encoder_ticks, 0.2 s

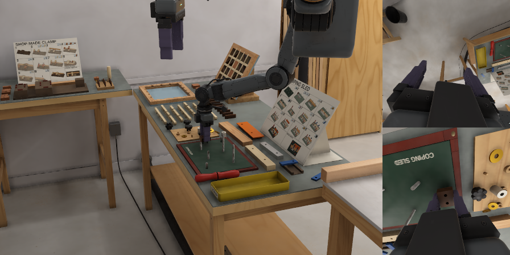R joints 11 5 17 64 -6 -76 -42, 464 -387 44, 0 0 -100, 49 -87 0, 35. L joints 0 135 4 111 -74 43 119, 371 466 632, 0 0 -100, 0 -100 0, 94. Torso joints 782. Base. Camera 62 1597 883, 21 -91 -36, -98 -22 -2
2178,2107,2244,2771,1982,1185,1573,35,2050,3583,2093,3312,1208,2533,3403,94,782,0,0,2048

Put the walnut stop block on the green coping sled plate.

2182,2101,2246,2759,2014,1193,1541,25,2051,3584,2093,3312,1208,2534,3402,94,781,0,0,2048
